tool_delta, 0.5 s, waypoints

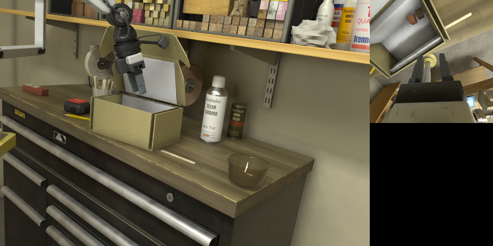R -104 158 887, 32 94 14, 55 -6 -83, 32. Camera 321, 3 26 97, 99 -12 0

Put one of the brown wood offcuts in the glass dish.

R545445575501519472500
